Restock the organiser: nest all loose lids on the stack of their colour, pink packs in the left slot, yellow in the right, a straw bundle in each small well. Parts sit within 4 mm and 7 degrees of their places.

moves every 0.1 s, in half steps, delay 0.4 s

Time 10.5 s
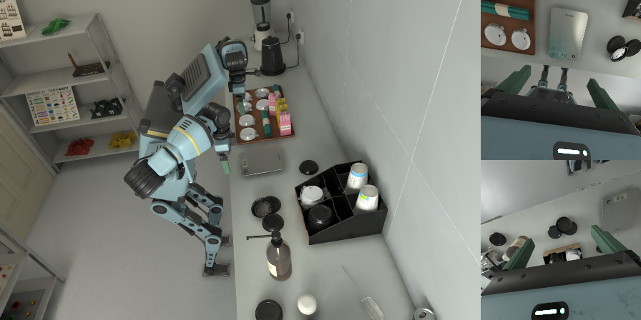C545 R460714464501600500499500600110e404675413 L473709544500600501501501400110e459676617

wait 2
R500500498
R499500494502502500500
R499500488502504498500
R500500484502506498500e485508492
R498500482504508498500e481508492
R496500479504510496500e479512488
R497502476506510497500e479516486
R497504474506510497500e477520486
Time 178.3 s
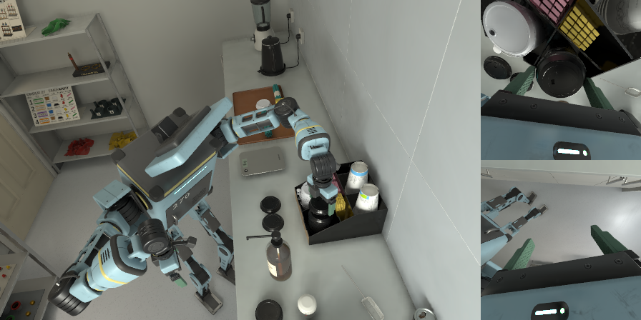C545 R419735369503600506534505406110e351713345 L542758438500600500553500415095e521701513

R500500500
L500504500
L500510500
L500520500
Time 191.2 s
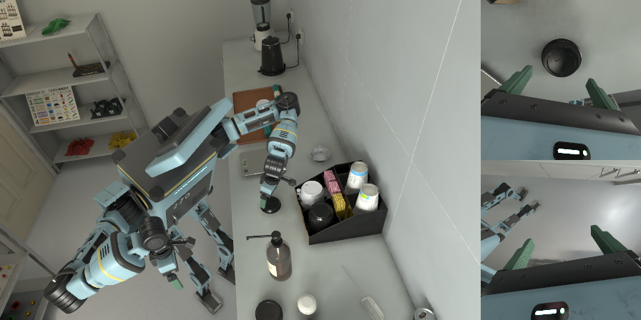C545 R417736368501600501533500406110e349711345 L492782471482598510451500413105e523713539

L500530500
L500524500502500500500
L500516500
L500508500
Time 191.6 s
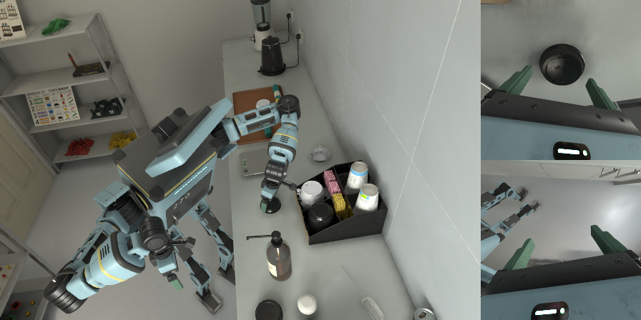C545 R417736368501600501533500406110e349711345 L492789472482598510451500413105e523716539

hold
L500502500
L500500500500500500497
hold
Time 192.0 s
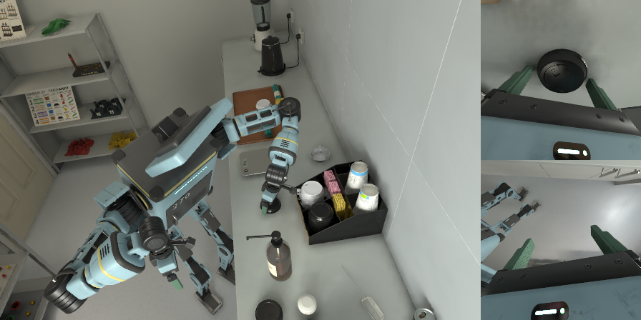C545 R417736368501600501533500406110e349711345 L492794472482598511451500413105e524719537

L500500500500500500497
hold
L500500500500500500497
hold
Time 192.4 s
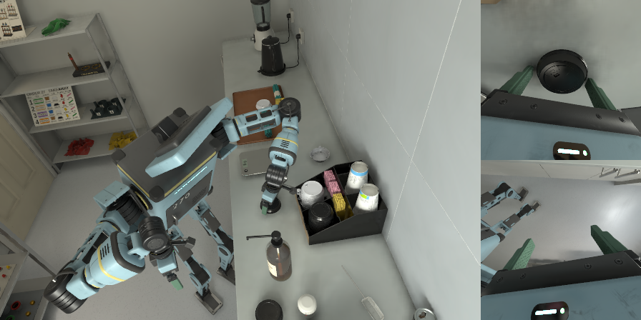C545 R417736368501600501533500406110e349711345 L492794472482598511451500413102e524719537

L500500500500500500497
hold
hold
hold
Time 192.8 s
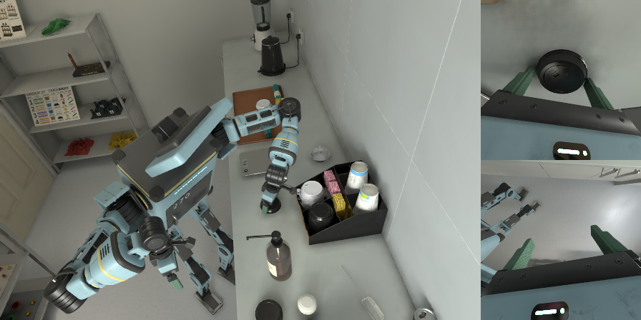C545 R417736368501600501533500406110e349711345 L492794472482598511451500413096e524719537

L500492500
L502480498
L511464493498498500500e496480504
L522450484e496472502
L539432474
L554422463
